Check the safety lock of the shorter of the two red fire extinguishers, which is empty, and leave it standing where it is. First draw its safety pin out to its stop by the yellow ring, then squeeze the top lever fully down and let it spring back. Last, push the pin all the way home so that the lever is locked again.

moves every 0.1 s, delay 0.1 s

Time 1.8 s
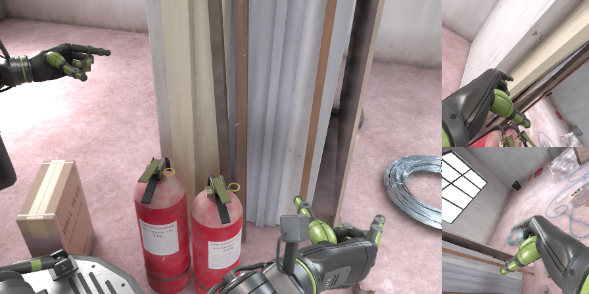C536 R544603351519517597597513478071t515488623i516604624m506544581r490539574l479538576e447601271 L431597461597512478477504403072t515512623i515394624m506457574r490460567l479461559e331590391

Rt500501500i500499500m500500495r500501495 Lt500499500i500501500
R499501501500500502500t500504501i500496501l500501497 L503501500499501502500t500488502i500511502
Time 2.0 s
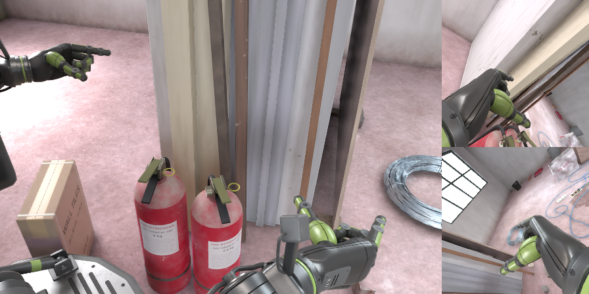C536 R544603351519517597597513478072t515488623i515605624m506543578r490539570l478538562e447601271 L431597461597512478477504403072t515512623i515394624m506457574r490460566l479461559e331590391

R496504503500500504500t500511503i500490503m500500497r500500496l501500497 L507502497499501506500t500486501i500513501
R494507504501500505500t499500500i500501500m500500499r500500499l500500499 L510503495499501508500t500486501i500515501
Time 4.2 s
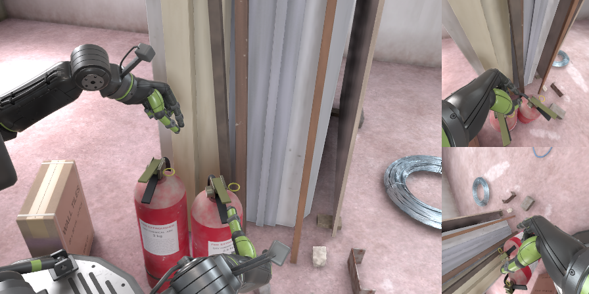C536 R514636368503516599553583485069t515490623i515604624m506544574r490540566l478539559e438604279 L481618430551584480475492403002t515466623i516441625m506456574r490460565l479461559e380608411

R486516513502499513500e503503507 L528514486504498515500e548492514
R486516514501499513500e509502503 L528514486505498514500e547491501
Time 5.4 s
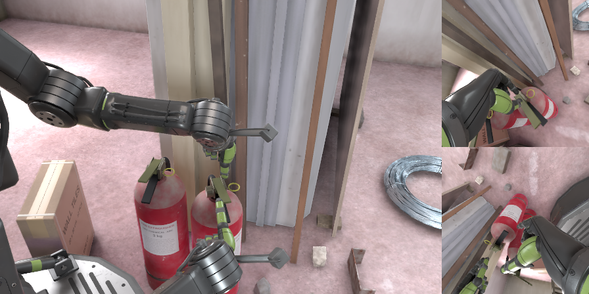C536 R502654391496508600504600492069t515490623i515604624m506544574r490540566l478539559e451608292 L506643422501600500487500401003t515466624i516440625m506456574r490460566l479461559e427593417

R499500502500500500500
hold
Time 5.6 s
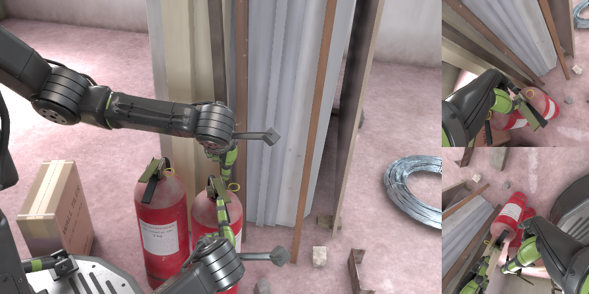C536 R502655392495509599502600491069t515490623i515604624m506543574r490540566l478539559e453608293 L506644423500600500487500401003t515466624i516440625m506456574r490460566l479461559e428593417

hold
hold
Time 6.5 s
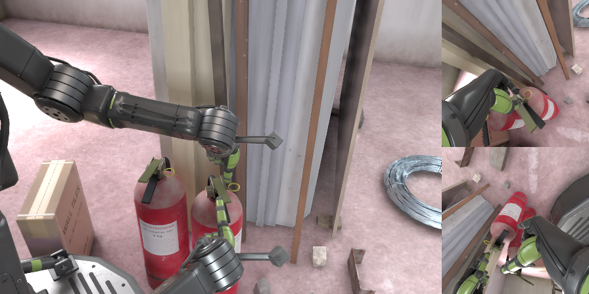C536 R502655392495508600502600492069t515490623i515604624m506544574r490540566l478539559e453608293 L508648422499600500487500401003t515466624i516440625m506456574r490460566l479461559e431591417

L504518498e508495496
L501513499e505497498
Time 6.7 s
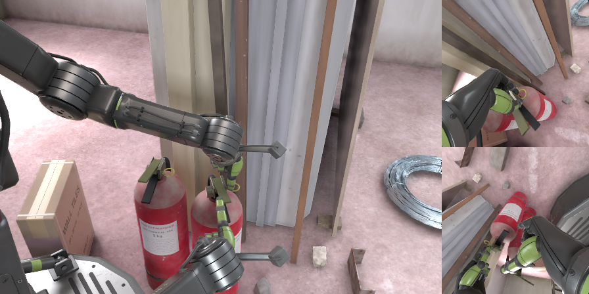C536 R502655392495508600502600492069t515490623i515604624m506544574r490540566l478539559e453608293 L510653422500600500487500401003t515466624i516440625m506456574r490460566l479461559e433589416

L500511498500500500500e504497497
R500499500 L500509499e504497498
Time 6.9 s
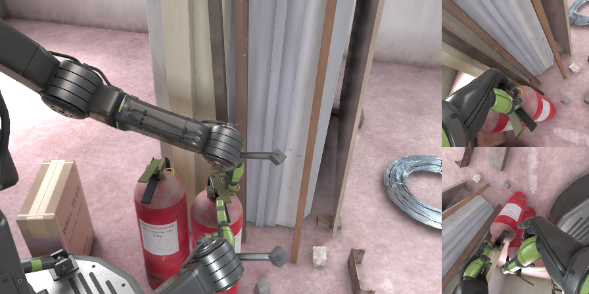C536 R502655392495509600502600492069t515490623i515604624m506544574r490540566l478539559e453608293 L510656421500600500486500401003t515466624i516440625m506456574r490460566l479461559e434588415

L500505500
hold
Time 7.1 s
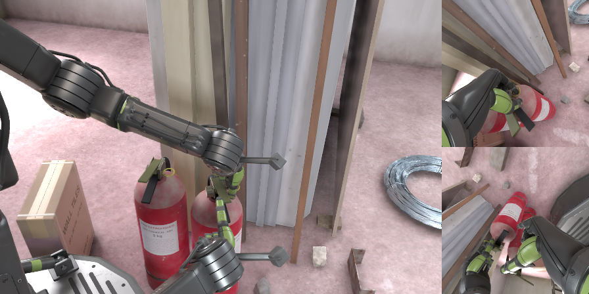C536 R502655392495508600502600492069t515490623i515604624m506544574r490540566l478539559e453608293 L510658421500600500487500401003t515466624i516440625m506456574r490460566l479461559e435588415

hold
L499502502
L499504502
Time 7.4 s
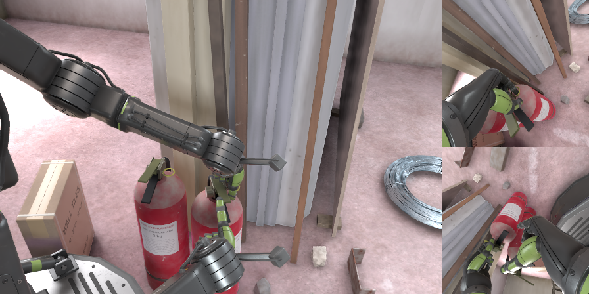C536 R502655392495508600502600492069t515490623i515604624m506544574r490540566l478539559e453608292 L510658421500600500487500401002t515466624i516441625m506456574r490460566l479461559e435588415

hold
Li499496501
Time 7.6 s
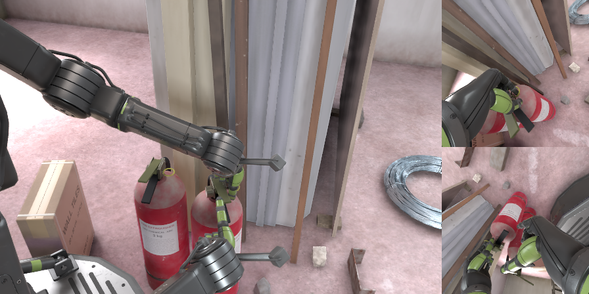C536 R502655392495508600502600492069t515490623i515604624m506543574r490540566l478539559e453608292 L510658421500600501487501401002t515466624i516443625m506456574r490460566l479461559e435588414

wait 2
L502503503499519500500t500510500i499483501e494495528
L503504504499537501500i499481501e486493547
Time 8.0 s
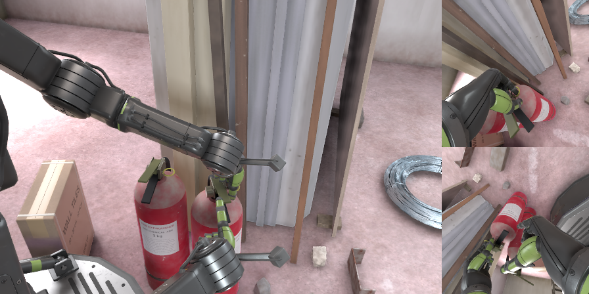C536 R502655392495508600502600492069t515490623i515604624m506543574r490540566l478539559e453608292 L510658421500600501487501401002t515466624i516443625m506456574r490460566l479461559e435588414

L502504505499537501500i499480501e485494540
L502504504499528502500i498481501e488496525
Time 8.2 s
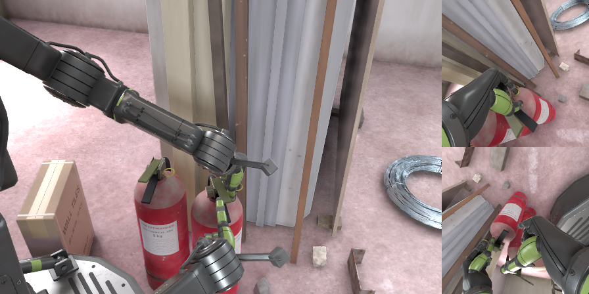C536 R502655391495508600502600492069t515490623i515604624m506544574r490540566l478539559e453608292 L512658421501600501461501408010t517472624i516438624m506456574r490460566l479461559e433586424

L501504505499521501500t495504500i498484501
L501504505499517501500t494505501i499486501
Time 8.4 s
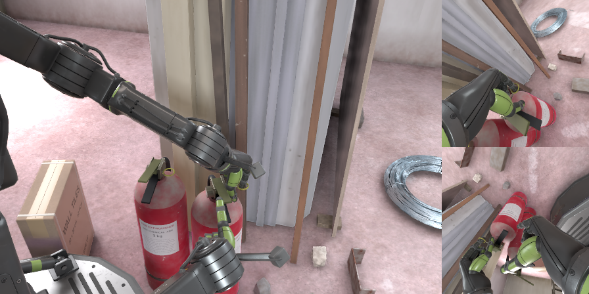C536 R502655392495508600502600492069t515490623i515604624m506544574r490540566l478539559e453608292 L513658421500600500443501418014t519473624i515431625m506456574r490460566l479461559e431585429

L501504506500513501500t493506501i499489501
L501504505500510500500t493506500
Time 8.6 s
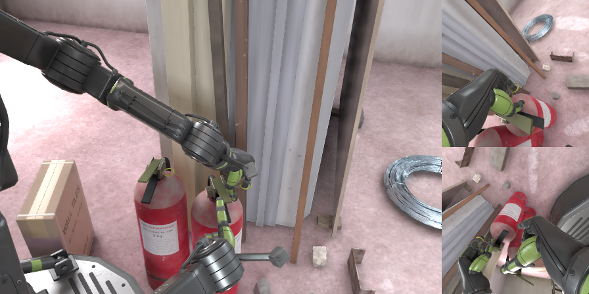C536 R502655392495508600502600492069t515490623i515604624m506544574r490540566l478539559e453608292 L514658421500600500433500426015t519473624i514429625m506456574r490460566l479461559e430584432

Lt493506500
L500504503499500500500t493506500
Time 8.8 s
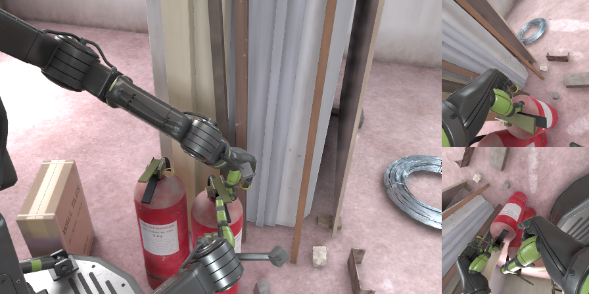C536 R502655392495508600502600492069t515490623i515604624m506543574r490540566l478539559e453608292 L514658422500600501428501430015t517474625i515431625m506456574r490460566l479461559e429584433

L500504501499489501500t492507500i500486501
L500504499500478500500t493507500i500485501
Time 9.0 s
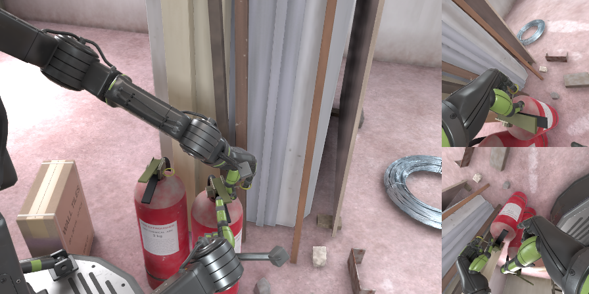C536 R502655392495508600502600492069t515490623i515604624m506544574r490540566l478539559e453608292 L514658422501600500428501430015t516474624i515432625m506456574r490460566l479461559e429584433

L501503499500473500500t497507500e518499474
L501502500500474501500t499506500e522492476
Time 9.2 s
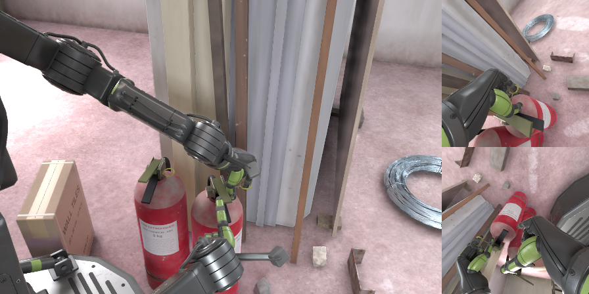C536 R502655392495508600502600492069t515490623i515604624m506543574r490540566l478539559e453608292 L514658421501600500440501420018t511476624i516431625m506456574r490460566l479461559e431585429

L502498503500479501500t501503500
L502493504500485501500t503495500i499502500
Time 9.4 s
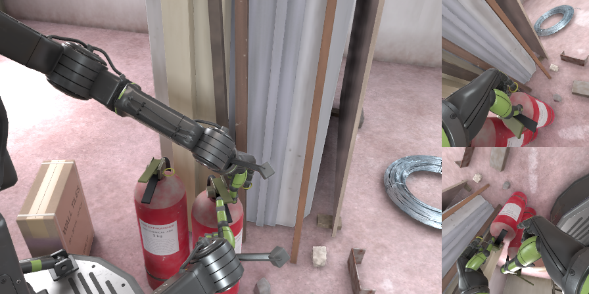C536 R502655391495508600502600492069t515490623i515604624m506544574r490540566l478539559e453608292 L515658420501600500456500410024t511480624i516426626m506456574r490460566l479461559e436583424

L502487505500490500500t505485498i501514498m500500498r500499498l500500499
L502483504500493500500t505475494i502524494m500500497r500500497l501500497e507490505
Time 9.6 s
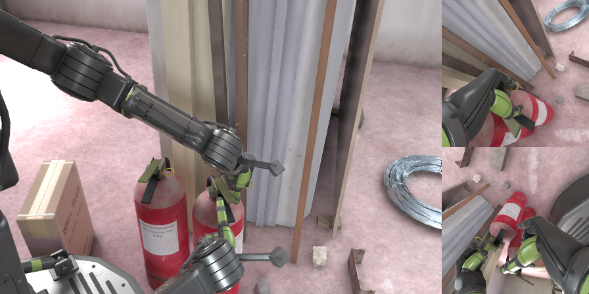C536 R502655392495508600502600492069t515490623i515604624m506543574r490540566l478539559e453608292 L516658420500600500466500406024t512480624i515425626m506456574r490460566l479461559e438582420

L501482502500495500500t504475492i503525491m500500497r500500497e507488509
L500484501500497500500t500510502i499492502m500500502r500500502l500500502e504491507
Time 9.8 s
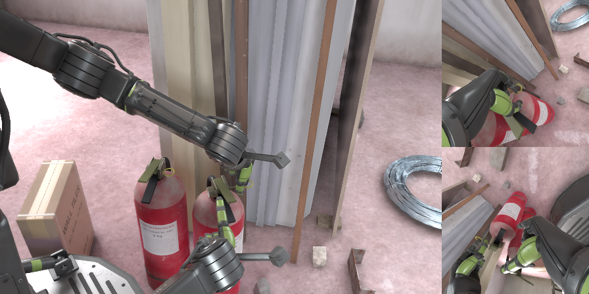C536 R502655392495508600502600492069t515490623i515604624m506544574r490540566l478539559e453608292 L516654421500600500471500404003t515466622i516439624m506456572r490460564l479461558e440580421

L499491500m500500502r500500502l500500502e501496504
L500496500i498486504m500500502r500500502
